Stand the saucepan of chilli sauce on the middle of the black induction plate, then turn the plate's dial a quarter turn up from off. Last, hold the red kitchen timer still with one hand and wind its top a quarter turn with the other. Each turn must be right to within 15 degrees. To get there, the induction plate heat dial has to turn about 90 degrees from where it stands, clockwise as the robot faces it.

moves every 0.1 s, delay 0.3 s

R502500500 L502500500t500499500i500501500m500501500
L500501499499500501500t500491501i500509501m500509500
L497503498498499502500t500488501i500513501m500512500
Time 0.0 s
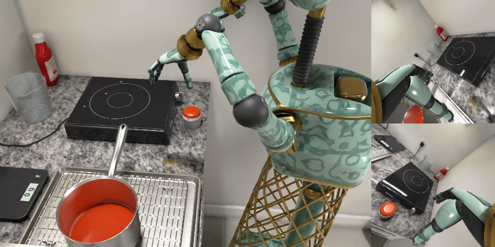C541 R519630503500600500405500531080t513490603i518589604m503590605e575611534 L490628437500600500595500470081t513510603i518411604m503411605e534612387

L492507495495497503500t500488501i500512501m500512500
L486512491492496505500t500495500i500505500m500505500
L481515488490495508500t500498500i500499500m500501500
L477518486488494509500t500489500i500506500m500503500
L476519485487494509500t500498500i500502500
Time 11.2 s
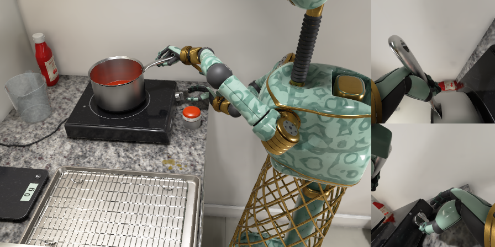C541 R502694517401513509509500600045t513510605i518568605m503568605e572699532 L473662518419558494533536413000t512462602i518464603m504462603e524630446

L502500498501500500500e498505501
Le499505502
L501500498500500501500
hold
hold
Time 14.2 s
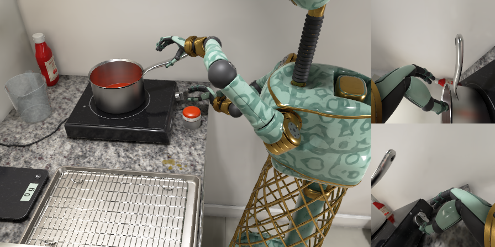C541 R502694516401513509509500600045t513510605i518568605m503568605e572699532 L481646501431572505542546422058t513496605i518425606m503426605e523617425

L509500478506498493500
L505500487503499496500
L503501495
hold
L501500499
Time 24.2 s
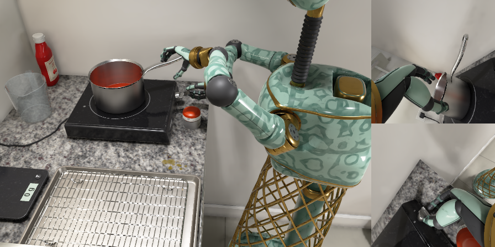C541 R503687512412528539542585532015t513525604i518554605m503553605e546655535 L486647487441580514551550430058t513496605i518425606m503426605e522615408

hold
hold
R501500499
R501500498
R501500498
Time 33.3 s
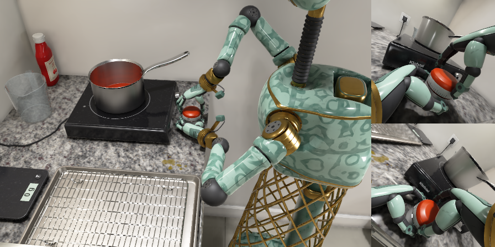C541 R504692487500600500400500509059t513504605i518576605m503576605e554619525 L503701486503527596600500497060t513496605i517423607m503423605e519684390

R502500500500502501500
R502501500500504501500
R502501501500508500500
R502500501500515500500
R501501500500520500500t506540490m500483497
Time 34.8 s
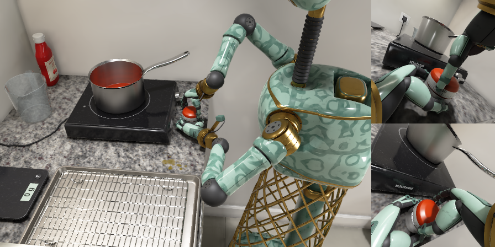C541 R503692487500600500443500582058t513505605i520576605m503576605e546620505 L503701486503527596600500497060t513496605i517424607m503424605e519684390

R503500500500526500500
R503500501500525500500t505540491i497471496
R502501501500522500500
R502501501500518500500
R502500501500512500500
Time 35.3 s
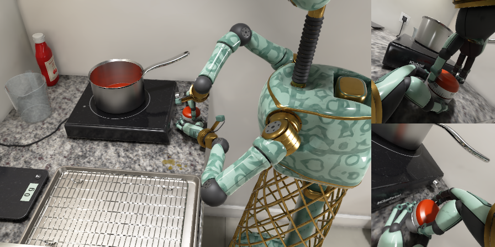C541 R504692487500600500490500600058t513505605i520576605m503575605e542626498 L504701486503527596600500497060t512496605i518424607m503424605e519684390

R502501501500506500500
hold
hold
R502500501500500500500
Rt501523497i499484499m501492499 Lt501477498i500510501m500510499
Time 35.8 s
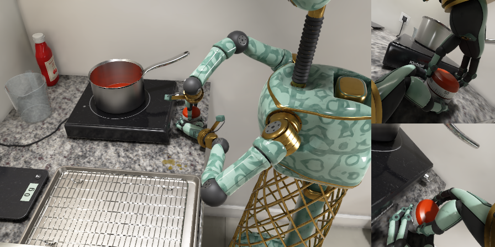C541 R504692487500600500515500599058t515504605i518576605m503575605e541629496 L504701486503527596600500497060t513496605i517424607m503424605e519684390

Rt500502500i500498500m500499500 Lt500498500i500501500m500501500
Rt500499500i500501500m500501500 Lt500501500i500499500m500499500
Rt500498500i500502500m500503500 Lt500502500i500498500m500497500
Rt500497500i500503500m500504500 Lt500502500i500497500m500496500
Rt500492499i500507500m500507500 Lt500507500i500496499m500494500
Rt499491499m500508500 Lt500507500i500493498
Rt498495500i500505500m500503500 Lt500504500i500492498
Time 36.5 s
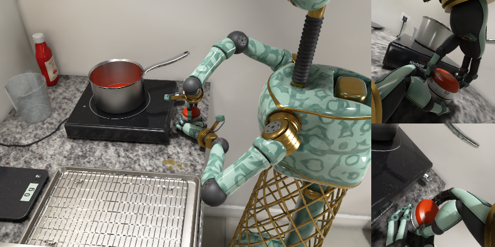C541 R504692487500600500515500599064t515501605i518579605m503578605e541629496 L503701486503527596600500497066t512500605i518421607m503422605e519684390

Rt498499500i499500500
Ri499498500m500499500 Lt500499500
R502499501t499502500 L501499500i500501500
R502496501 L501499497i500503501
R503490501 L501497493500501500500i500504501
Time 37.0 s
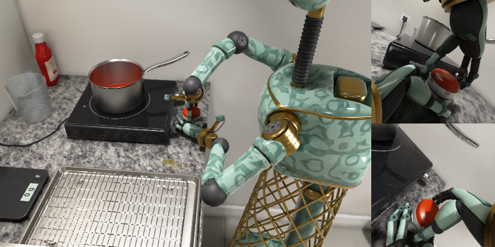C541 R504692487500600500515500599078t513494604i518585605m503584605e541629496 L503701486503527596600500497079t512506605i518413605m503416605e519685390

R504483501 L502495488500502500500i500502500
R507478501 L501494483500503500500
R511474502 L501493479500503500500
R514474503 L500492479500503501500
R515478503 L500492482
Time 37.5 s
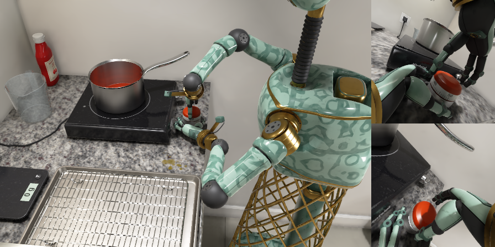C541 R504686487500600500515500599076t513495604i517584605m503584605e543625497 L503699481505527596600500495076t512505604i518417606m503416605e520681384

R513483503 L501494486500502500500
R509489503 L501497491
R506495502 L500498496
R503499501
L501500500
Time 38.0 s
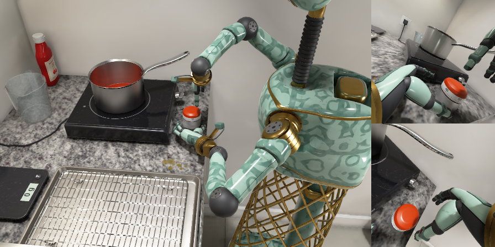C541 R510674488499600500515500599076t513495604i517584605m503584605e548617500 L503696471509527596600500490077t512505604i518416605m503416605e525674374

hold
hold
hold
L502500501
hold
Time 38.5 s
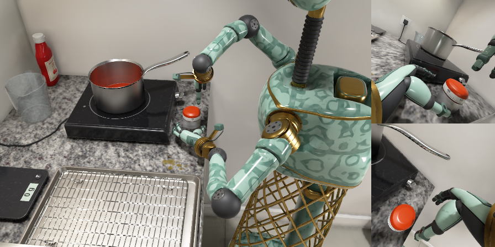C541 R511673488500600500515500599076t513495604i517584605m503584605e549617500 L503695470509527596600500490077t512505604i518416605m503416605e525674373

hold
hold
hold
hold
hold
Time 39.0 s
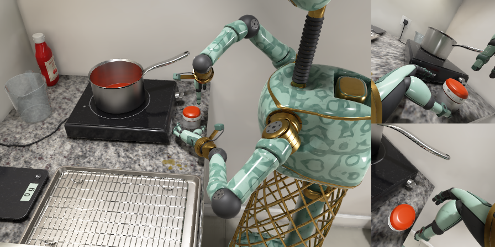C541 R511673488500600500515500599076t513495604i517584605m503584605e549617500 L503695470509527596600500490077t512505604i518416605m503416605e525674373

hold
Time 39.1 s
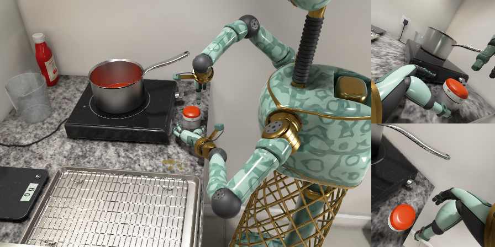C541 R511673488500600500515500599076t513495604i517584605m503584605e549617500 L503695470509527596600500490077t512505604i518416605m503416605e525674373

hold
hold
hold
hold
hold
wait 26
done
